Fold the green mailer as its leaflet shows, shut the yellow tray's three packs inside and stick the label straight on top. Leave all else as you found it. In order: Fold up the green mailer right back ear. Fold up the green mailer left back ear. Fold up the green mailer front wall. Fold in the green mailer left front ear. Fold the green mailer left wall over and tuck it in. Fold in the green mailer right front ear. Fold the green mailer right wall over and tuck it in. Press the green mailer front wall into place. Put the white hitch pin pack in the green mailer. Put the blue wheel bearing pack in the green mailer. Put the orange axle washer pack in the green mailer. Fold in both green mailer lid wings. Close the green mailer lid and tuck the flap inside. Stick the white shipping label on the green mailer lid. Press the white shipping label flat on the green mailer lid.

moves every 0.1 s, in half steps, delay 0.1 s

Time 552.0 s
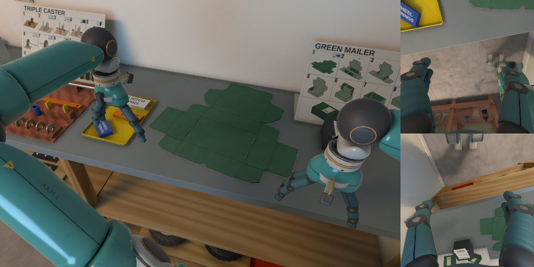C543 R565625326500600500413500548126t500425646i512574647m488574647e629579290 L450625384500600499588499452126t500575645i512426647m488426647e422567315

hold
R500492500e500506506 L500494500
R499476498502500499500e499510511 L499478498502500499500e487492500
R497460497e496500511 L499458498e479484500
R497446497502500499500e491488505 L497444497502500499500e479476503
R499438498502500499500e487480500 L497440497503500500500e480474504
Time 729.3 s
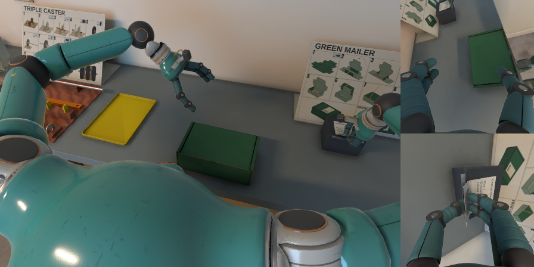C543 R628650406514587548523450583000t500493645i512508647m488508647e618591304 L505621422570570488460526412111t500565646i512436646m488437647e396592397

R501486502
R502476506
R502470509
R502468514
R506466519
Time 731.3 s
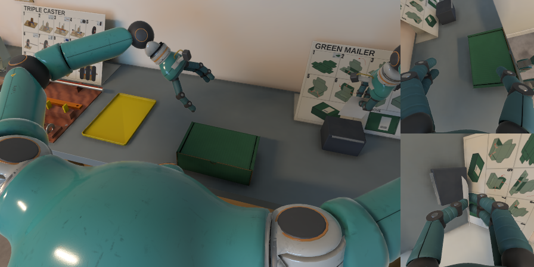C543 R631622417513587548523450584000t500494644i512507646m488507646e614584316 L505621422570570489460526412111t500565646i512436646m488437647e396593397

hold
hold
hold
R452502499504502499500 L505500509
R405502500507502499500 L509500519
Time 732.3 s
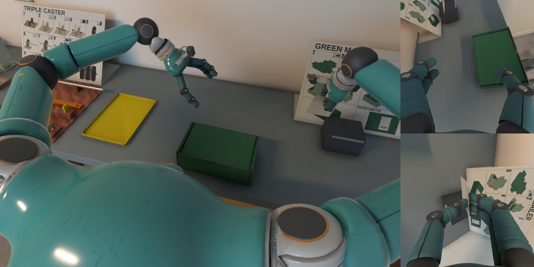C543 R597623417517582555523442578000t500494644i512507646m488507646e614584316 L508621428570570488460526412111t500565646i512436646m488437647e402593399

R389502500509500498500 L511500522
R389502500507500499500 L510500521
R391502502507500499500e473502555 L510500521
R391504502507500499500 L510500523
R389502500509502498500 L510500523
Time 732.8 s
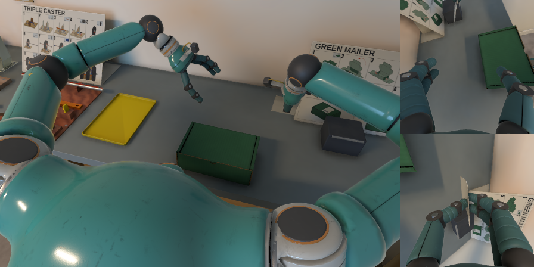C543 R567623418518577562522436573000t500494644i512507646m488507646e608585329 L510621434570570488460526412111t500565646i512436646m488437647e408594401

R389502500507502496500 L510500521
R389502500507500496500 L508500522e521492503
R389504500509500498500 L508500522
R398502501507500499500 L510498521500500500500
R438504501504500499500e456500541
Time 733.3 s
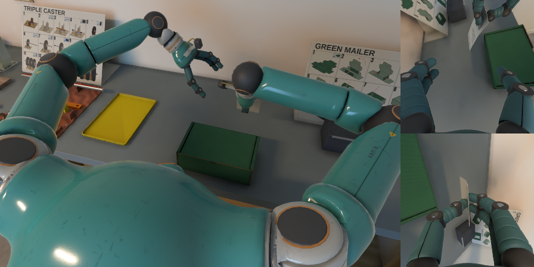C543 R537624419521571567521430568000t500494644i512507646m488507646e593588349 L513621440570570488460526412111t500565646i512436646m488437647e414593401

R480500501 L501500504
hold
hold
L500500500
hold
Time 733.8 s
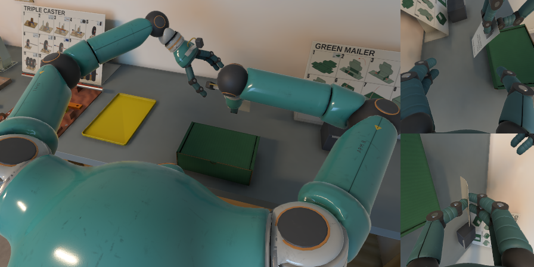C543 R535624419521571568521429567000t500494644i512507646m488507646e591588350 L513621441570570488460526412111t500565646i512436646m488437647e415593402

hold
L500500503
hold
L500500500
hold
hold
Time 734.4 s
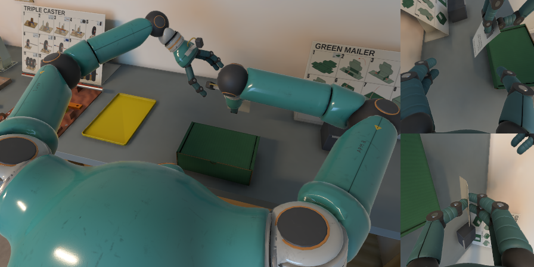C543 R535624419521571568521429568000t500494644i512507646m488507646e591588350 L513621441570570488460526412111t500565646i512436646m488437647e415593402

B495501500
B483503500
B468504500
B458506500
R496494490 B457506501
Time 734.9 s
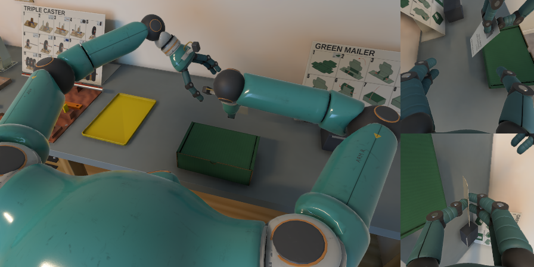C543 R530624408521571567521429568000t500494644i512507646m488507646e586588340 L508621430570570488460525412111t500565646i512436646m488437647e410593391

B466505501
B483502500
hold
hold
hold
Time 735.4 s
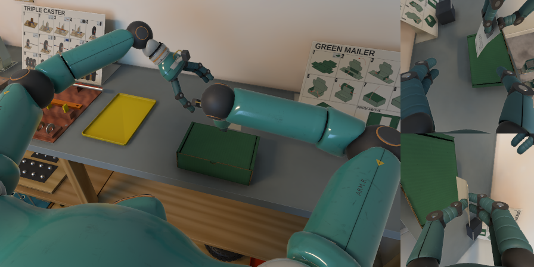C543 R526624400521571567521429568000t500494644i512507646m488507646e582588331 L505621422570570488460525412111t500565646i512436646m488437647e406593382

hold
hold
hold
hold
hold
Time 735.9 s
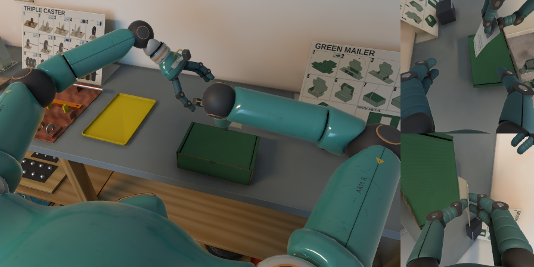C543 R526624400521571568521429568000t500494644i512507646m488507646e582588331 L505621422570570488460526412111t500565646i512436646m488437647e406593382

hold
R496514498
R496530498t500506498i500491496
R497538497
R498536494
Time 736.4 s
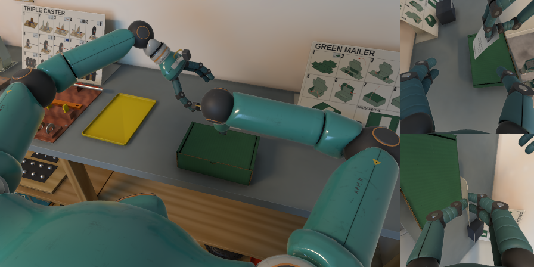C543 R525629399521571568521429568000t500494645i512507646m488507646e582591332 L505621422570570488460526412111t500565646i512436646m488437647e406593382

R496534493
R496532493
R496532490
R497530487
R497528484t500509496i500492496
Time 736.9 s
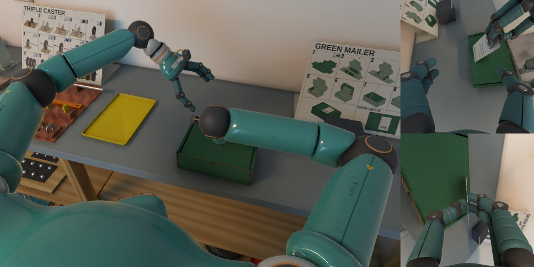C543 R525638397521571568521429567000t500493646i512506646m488506646e582596332 L505621422570570488460526412111t500565646i512436646m488437647e406593382

R496526483i500493497
R495526485e500508500
R495528485
R495528488497500500500
R496528490494500500500
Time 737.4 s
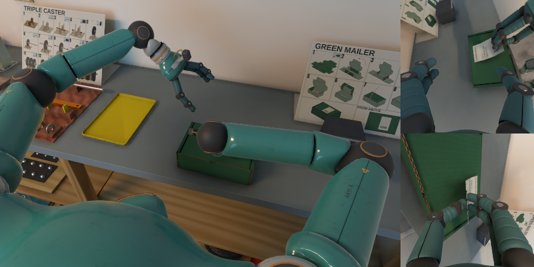C543 R523646393521571567521430568000t500493645i512506646m488506646e582600332 L505621422570570488460526412111t500565646i512436646m488437647e406593382

R498526494493500501500
R499524496493500504500
hold
hold
R500500500
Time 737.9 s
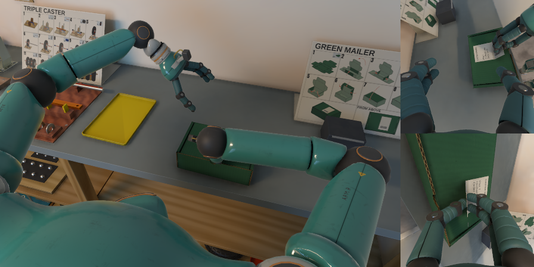C543 R523650392520574564522433571000t500493645i512506646m488506646e582602331 L505621422570570488460526412111t500565646i512436646m488437647e406593382

hold
hold
hold
L530522495501498507500
L560546490505498515500
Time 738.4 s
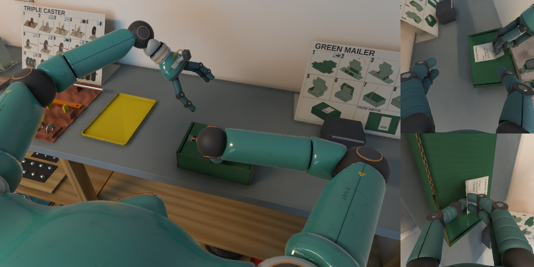C543 R523650392520574564522433571000t500493645i512506646m488506646e582602331 L507623422569571489460525412111t500565646i512436646m488437647e408593383

L576554487507498518500
L573552490507498518500
L572552488506498516500
L569554488506496516500
L559558486505496512500e567506489
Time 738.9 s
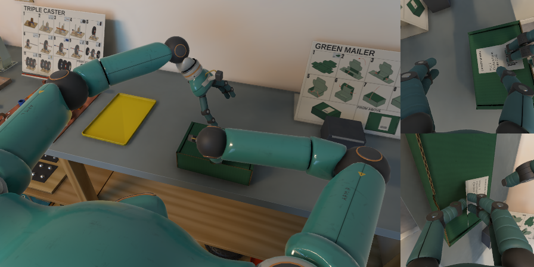C543 R523650392520574564522433571000t500493645i512506646m488506646e582603331 L526638418557582494457523413111t500565646i512436646m488437647e429594382

L544562486504498507500e547516491
L523548493e526518493
L508534501
L501520504500500500500
L500522506t500499500
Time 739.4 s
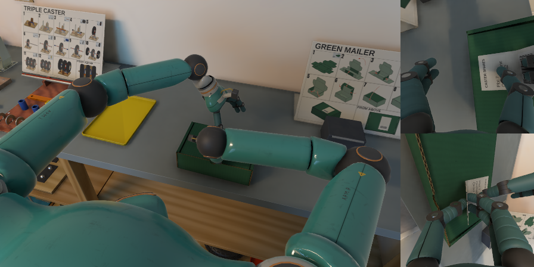C543 R523650392520574564522433571000t500493645i512506646m488506646e582602331 L532648417554584495458523412111t500565645i512436646m488437647e437598380

L500522506
Rt500509495m500493497
hold
Lt500498500
Rt500507497i500495498m500495498 Lt500498501
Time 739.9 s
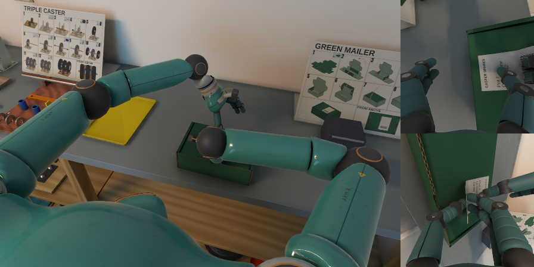C543 R523650392520574564522433571000t500493645i512506646m488506646e582603331 L532649417554584493457520412111t500565645i512436646m488437647e439598380

R501496502t500502499i500498499m500498499 Lt500497501
Rt500499500i500501500m500501500
R500496500497500500500t500498500i500502500m500502500
R500494500t500497500i500504500m500504500
Rt500496500i500505500m500505500 L498516504
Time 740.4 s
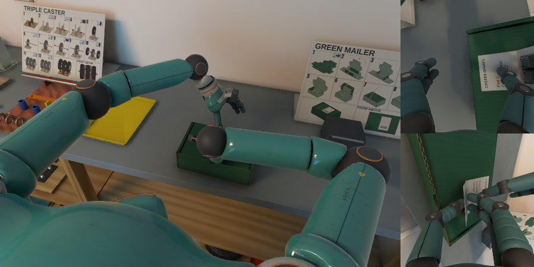C543 R523650392520575563522434572002t500490646i512508646m488508646e582602331 L532649417554584493457520412111t500565645i512436646m488437647e439598380

R500494500t500494499i500506500m500506500 Lt500497502
Rt500494499
R500496497t500496499i500503501m500503501 Lt500496502
R499496496498498501500m500502501
hold
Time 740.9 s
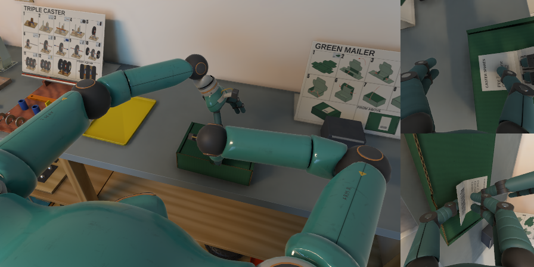C543 R523649392520575563522434572015t500483645i512514647m488514647e582602331 L532649417554584493457520412112t500565646i512436646m488437647e439598380

hold
R499498496 Lt500495501
hold
R497498497 Lt500494501
R497498497t500501500
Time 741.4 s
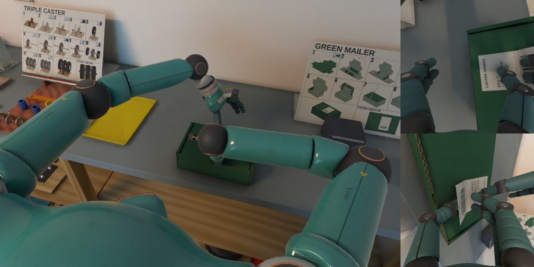C543 R523649391519575563522434572016t500482645i512515647m488514647e582602331 L532649417554584493457520412111t500565645i512436646m488437647e439598380

hold
R497498497
Rt500501499 Lt500494502
Rt500502499
R499498498
